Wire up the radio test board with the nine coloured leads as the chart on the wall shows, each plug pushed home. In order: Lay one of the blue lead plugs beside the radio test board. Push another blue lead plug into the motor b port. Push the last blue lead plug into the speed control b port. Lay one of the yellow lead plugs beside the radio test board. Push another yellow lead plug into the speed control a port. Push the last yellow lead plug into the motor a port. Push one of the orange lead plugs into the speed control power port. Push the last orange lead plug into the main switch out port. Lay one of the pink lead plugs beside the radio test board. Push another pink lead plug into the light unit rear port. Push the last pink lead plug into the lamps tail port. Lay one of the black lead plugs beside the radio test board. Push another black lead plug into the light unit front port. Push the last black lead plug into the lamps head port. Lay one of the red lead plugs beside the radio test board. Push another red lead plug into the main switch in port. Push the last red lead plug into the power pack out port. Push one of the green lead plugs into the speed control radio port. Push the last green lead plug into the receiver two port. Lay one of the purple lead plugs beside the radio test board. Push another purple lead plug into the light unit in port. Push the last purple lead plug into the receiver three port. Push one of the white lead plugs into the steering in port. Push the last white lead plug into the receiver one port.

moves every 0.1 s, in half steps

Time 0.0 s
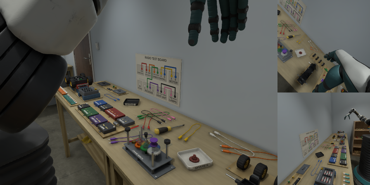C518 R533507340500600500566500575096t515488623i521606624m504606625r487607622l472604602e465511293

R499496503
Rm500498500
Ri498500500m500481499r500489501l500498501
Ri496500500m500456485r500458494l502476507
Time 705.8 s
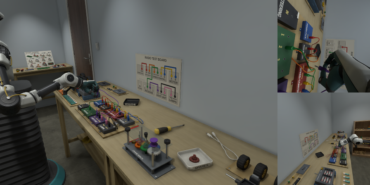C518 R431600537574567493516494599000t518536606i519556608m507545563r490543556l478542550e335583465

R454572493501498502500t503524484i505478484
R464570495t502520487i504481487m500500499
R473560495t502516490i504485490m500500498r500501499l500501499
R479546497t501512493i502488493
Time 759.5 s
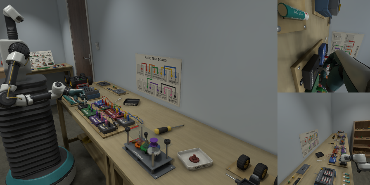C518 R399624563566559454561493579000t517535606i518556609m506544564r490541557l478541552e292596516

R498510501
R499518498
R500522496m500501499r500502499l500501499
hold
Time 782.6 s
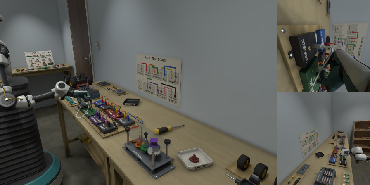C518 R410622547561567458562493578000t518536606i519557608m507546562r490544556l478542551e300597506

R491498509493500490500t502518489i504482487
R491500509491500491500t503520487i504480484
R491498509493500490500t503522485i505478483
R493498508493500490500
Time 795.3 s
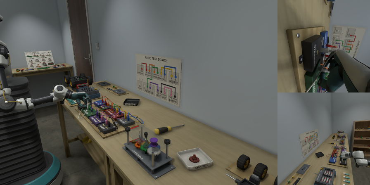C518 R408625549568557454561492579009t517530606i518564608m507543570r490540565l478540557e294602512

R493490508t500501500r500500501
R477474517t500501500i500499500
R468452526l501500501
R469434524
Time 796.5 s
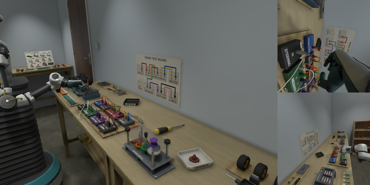C518 R402604554567557453561493579009t517530606i518564608m507543574r490540566l478539559e297601511

R492464497496514495500t497483508i497522511
R487446495495522494500t498480515i498521517
R484438494496528495500t499484515
R484430494496530495500t502489509i500506506
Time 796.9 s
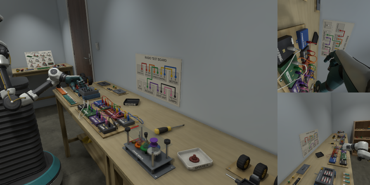C518 R400594552561553441573493568045t515506623i515589624m507543574r490540566l478539559e298604519

R484426494498532496500t501495503
R484428494500532500500t500498501
R484430494503532501500t500499500
R486436493504528503500t499499500
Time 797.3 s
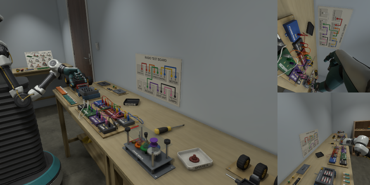C518 R396580550547554430585492551049t516503625i515591626m507543574r490540566l478539559e305605535

R488444494504524503500
R490454494504518503500t499500500
R491464495504514503500
R495478498
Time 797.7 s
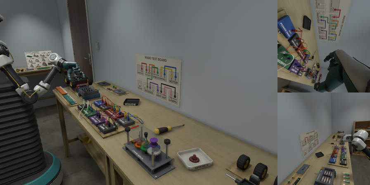C518 R394572548537556426591493541049t515503625i515591626m507543574r490540566l478539559e312603544

hold
hold
hold
hold
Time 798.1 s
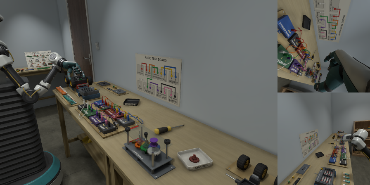C518 R394572548537556426591493540049t515503625i515591626m507543574r490540566l478539559e313602545

hold
hold
hold
hold
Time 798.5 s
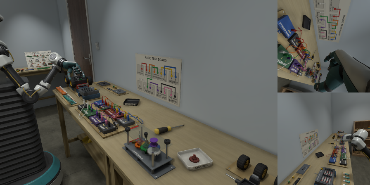C518 R394572549537556426591493540049t515503625i515591626m507543574r490540566l478539559e313602545

done
